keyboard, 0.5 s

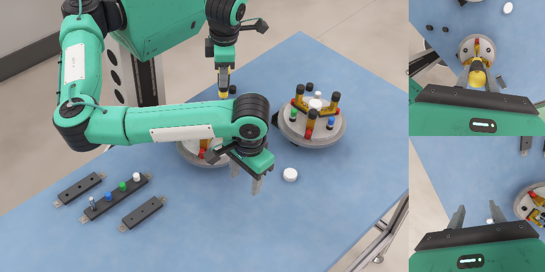R 88 893 659, 0 100 0, -66 0 75, 56. L 43 832 939, 0 100 0, 2 0 -100, 33. Base. Camera 1116, 0 75 66, 100 0 0

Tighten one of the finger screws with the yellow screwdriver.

L> f8 e1 x32
